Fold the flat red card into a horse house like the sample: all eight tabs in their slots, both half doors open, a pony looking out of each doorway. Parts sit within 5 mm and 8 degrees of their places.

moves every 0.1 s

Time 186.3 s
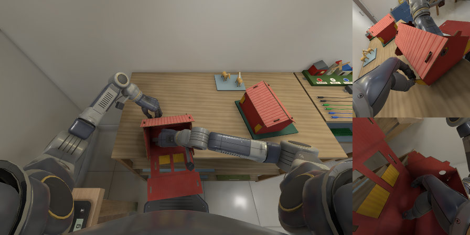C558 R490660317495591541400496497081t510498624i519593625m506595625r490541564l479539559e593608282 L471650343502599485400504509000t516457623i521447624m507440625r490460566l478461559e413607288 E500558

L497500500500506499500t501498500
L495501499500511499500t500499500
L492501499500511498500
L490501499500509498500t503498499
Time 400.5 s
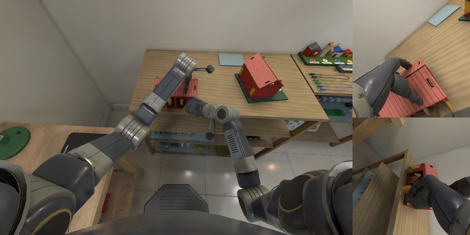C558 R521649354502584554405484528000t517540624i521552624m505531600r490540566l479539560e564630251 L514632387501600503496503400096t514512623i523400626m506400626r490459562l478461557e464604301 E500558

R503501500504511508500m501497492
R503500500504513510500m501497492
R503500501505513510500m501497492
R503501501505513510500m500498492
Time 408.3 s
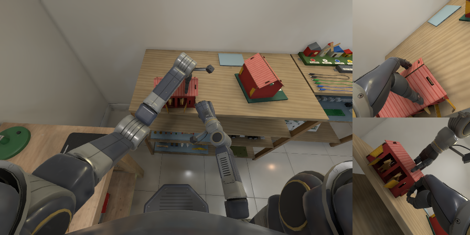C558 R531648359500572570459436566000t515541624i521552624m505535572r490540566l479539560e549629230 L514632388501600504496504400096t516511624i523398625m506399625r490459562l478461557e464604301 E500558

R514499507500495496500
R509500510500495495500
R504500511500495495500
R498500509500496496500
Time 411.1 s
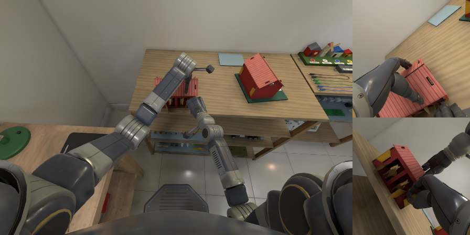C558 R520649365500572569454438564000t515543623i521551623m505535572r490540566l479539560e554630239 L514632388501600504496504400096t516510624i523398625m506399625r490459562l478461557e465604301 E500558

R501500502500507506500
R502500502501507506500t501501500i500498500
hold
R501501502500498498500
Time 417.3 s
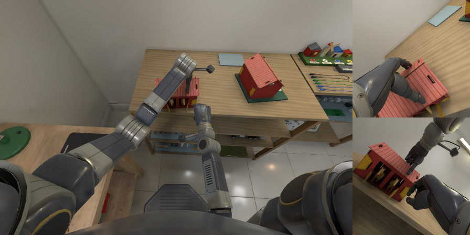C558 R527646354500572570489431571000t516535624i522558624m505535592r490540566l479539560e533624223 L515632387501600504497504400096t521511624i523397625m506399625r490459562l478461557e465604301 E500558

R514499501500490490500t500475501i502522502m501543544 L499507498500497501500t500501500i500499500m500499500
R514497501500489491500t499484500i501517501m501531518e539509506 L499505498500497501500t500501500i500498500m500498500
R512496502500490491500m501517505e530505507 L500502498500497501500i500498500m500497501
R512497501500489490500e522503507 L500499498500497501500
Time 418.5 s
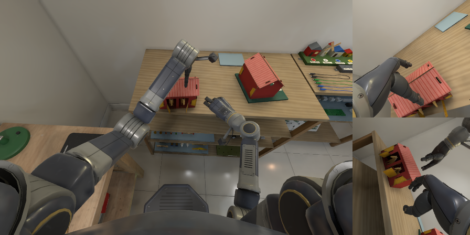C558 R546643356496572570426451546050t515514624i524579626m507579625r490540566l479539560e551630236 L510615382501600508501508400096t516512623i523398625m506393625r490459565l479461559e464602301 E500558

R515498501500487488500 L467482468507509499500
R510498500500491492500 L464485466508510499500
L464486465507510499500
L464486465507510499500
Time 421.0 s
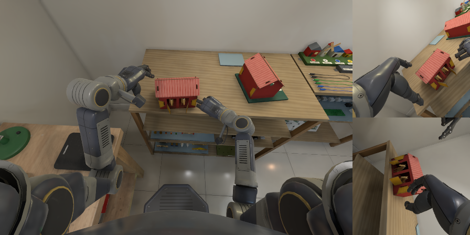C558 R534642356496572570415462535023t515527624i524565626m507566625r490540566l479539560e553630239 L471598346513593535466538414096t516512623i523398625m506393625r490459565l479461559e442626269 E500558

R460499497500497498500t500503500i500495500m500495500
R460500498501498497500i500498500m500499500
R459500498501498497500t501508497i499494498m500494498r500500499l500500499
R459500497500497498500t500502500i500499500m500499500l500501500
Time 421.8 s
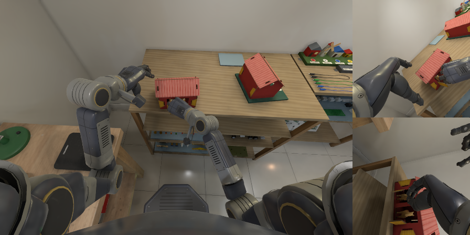C558 R498643354496572569410468528000t516542622i523556624m506556624r490540564l479539558e554631245 L471598346513593535466538414096t516512623i523398625m506393625r490459565l479461559e442626269 E500558

Rt499491503
Rm500502501
hold
hold
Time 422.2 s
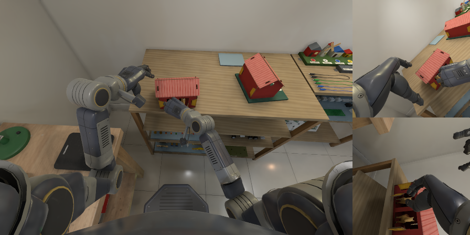C558 R496642354496572570409468528013t515533625i523561625m506561625r490540566l478539559e554631245 L471598346513593535466538414096t516512623i523398625m506393625r490459565l479461559e442626269 E500558

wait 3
R500500499
R501500500
hold
hold
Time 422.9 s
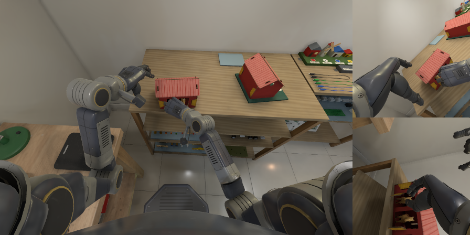C558 R496643354496572570409468528013t515533625i523561625m506561625r490540566l478539559e554631246 L471598346513593535466538414096t516512623i523398625m506393625r490459565l479461559e442626269 E500558

hold
Rt501510499i497489498m499484491
hold
Rm499485490
Ri500497499m500486489
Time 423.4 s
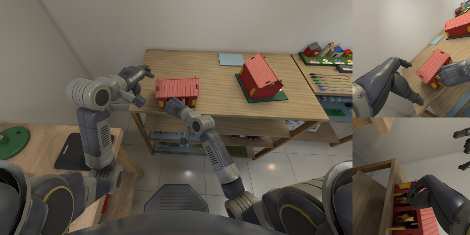C558 R496643354496572570409468528000t516540624i521552624m506546617r490540566l478539559e554631246 L471598346513593535466538414096t516512623i523398625m506393625r490459565l479461559e442626269 E500558

Rm500487488
Rm500488488
Rm501491489
R500500499m500493490
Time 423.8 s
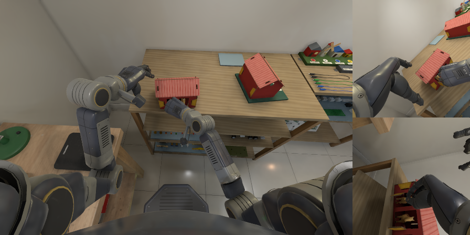C558 R496643354496572570409468528000t517539625i521551624m505534606r490540566l478539559e554631246 L471598346513593535466538414096t516512623i523398625m506393625r490459565l479461559e442626269 E500558

Rm500494490
Rm500495491
Rm500496491
hold
Rm500497492
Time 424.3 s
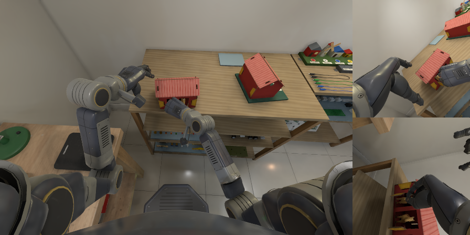C558 R496643354496572570409468528000t517540624i521551624m505531599r490540566l478539559e554631246 L471598346513593535466538414096t516512623i523398625m506393625r490459565l479461559e442626269 E500558

R500502504500499499500m501497492
R499505509500497498500m501498492
R499506511500497497500m500498492
R500505510500498497500m500498492
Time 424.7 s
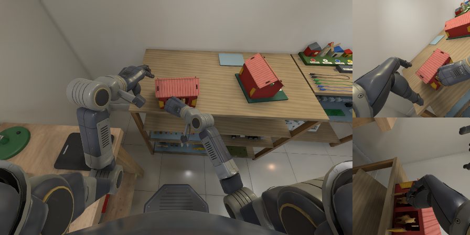C558 R496645358496572570408471525000t517540624i521552624m505531594r490540566l478539559e554630249 L471598346513593535466538414096t516512623i523398625m506393625r490459565l479461559e442626269 E500558

R500504509500498498500m500499492
R500503507m500499493
R500501504m500499493
R500500503m501500493
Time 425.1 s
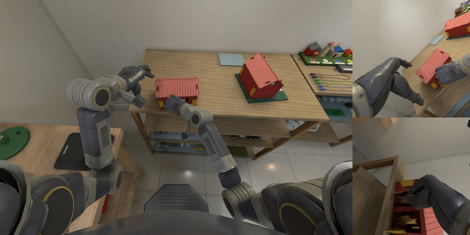C558 R496646361496572569407472523000t517540624i521552624m505531588r490540566l478539559e553630253 L471598346513593535466538414096t516512623i523398625m506393625r490459565l479461559e442626269 E500558

R500500503t499503499m501500493
R500500503m501501494
R500500503m500501494
R500500502m500501494
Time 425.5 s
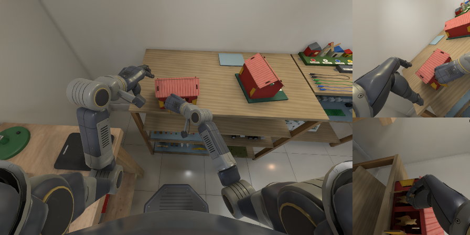C558 R495647363496572569407472523000t517540624i521552624m505532581r490540566l478539559e553630254 L471598346513593535466538414096t516512623i523398625m506393625r490459565l479461559e442626269 E500558

R500499501m500501494
Rm500502494
R500498496m500502495
R501497492
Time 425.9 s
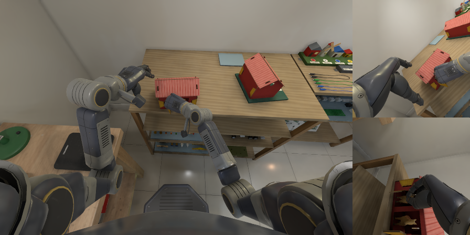C558 R495646363496572569407472523000t516541624i521552624m505535574r490540566l478539559e553630254 L471598346513593535466538414096t516512623i523398625m506393625r490459565l479461559e442626268 E500558

R501495488
R501494485
R501491483
R501491484
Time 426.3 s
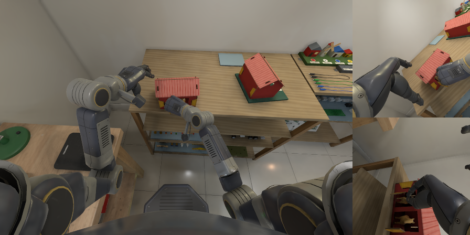C558 R496644357496572569407472523000t516541624i521552624m505535573r490540566l478539559e554630250 L471598346513593535466538414096t516512623i523398625m506393625r490459565l479461559e442626269 E500558

R501494490
hold
R500499499
hold
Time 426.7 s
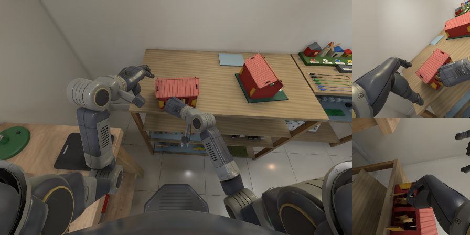C558 R496643355496572569407472523000t516541624i521552624m505535573r490540566l478539559e554630248 L471598346513593535466538414096t516512623i523398625m506393625r490459565l479461559e442626269 E500558

R503499499t499491501i502511502m500500516
R518499500500501501500t499482500i502515501m501529550
R534499500500503503500t500476500i502521501m501543548
R541499500500503503500t500482500i501519501
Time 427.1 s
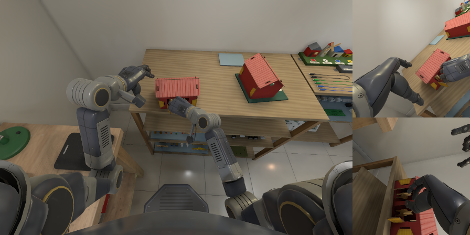C558 R504642355496572569408471525023t515524625i523567625m506559619r490540566l478539559e555631245 L471598346514593535466538414096t516512623i523398625m506393625r490459565l479461559e442626269 E500558

R541499500500503503500t500490500m501521506
R541499500500504504500m500507501
R541499500500504504500
R540499500500504503500
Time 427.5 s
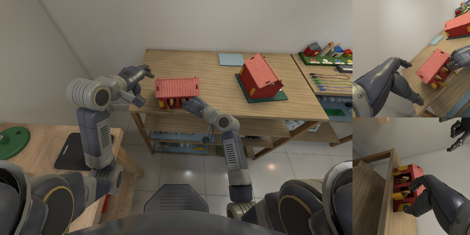C558 R522642356496572570411465530050t515515625i523579626m506579625r490540566l478539559e554630240 L471598346513593535466538414096t516512623i523398625m506393625r490459565l479461559e442626269 E500558

R540499500500504503500
R541499500499503503500
R541500500499503503500
R541499501500504503500
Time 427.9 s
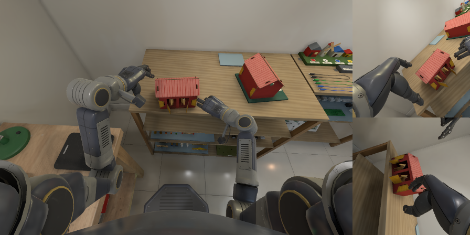C558 R540642356496572569415461535050t515514625i523579626m506579625r490540566l478539559e553630241 L471598346513593535466538414096t516512623i523398625m506393625r490459565l479461559e442626269 E500558

R538499500500504503500
R523499500500502502500
hold
R500500499
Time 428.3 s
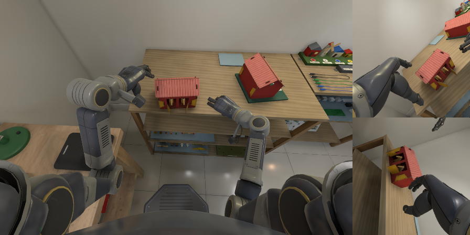C558 R550642356496572570417458537050t515514625i523579626m506579625r490540566l478539559e552631243 L471598346513593535466538414096t516512623i523398625m506393625r490459565l479461559e442626269 E500558

hold
hold
hold
hold
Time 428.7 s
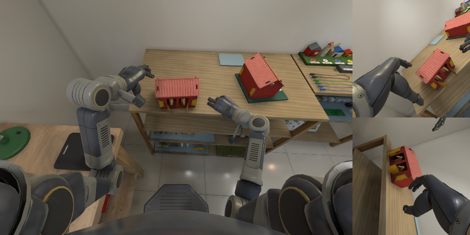C558 R550642356496572570417459538050t515514625i523579626m506579625r490540566l478539559e552631243 L471598346513593535466538414096t516512623i523398625m506393625r490459565l479461559e442626269 E500558

hold
hold
hold
hold
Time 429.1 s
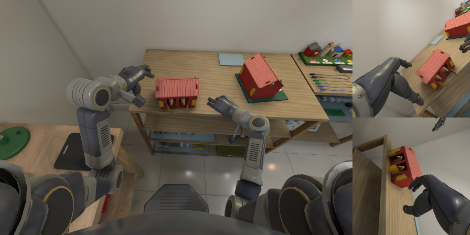C558 R550642356496572570417459538050t515514625i523579626m506579625r490540566l478539559e552631243 L471598346513593535466538414096t516512623i523398625m506393625r490459565l479461559e442626269 E500558

done
